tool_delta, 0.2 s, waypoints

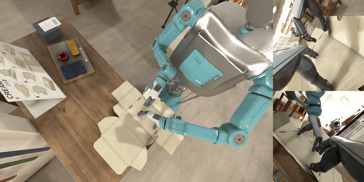R 206 774 221, -20 94 -29, -53 -35 -77, 44, tips 15 18 125, 21 77 125, 4 77 125. L 200 809 109, -18 97 -17, 72 2 -69, 96, tips 15 13 122, 21 -105 124, 4 -106 125. Base. Camera 822, 15 93 34, 99 -16 0

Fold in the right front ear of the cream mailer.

R483519495501503490503t501498500i500500500m500499500 L502502507499501500493t503494502i501499499m501499500
